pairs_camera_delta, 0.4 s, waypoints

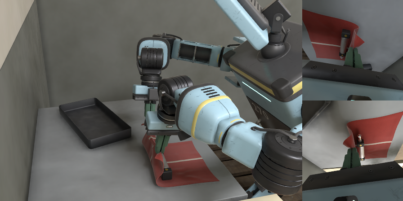R -6 71 1088, -4 99 11, 97 2 25, 2. L 25 138 951, -18 79 59, -97 -2 -25, 2. Base. Camera 1435, 0 -92 -40

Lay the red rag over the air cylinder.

R: position x=+73 y=+28 z=+32 rotation rx=-0.7 ry=-2.2 rz=+4.9 grip=-2 | L: position x=+69 y=+29 z=+29 rotation rx=-1.4 ry=-2.0 rz=+5.2 grip=-2
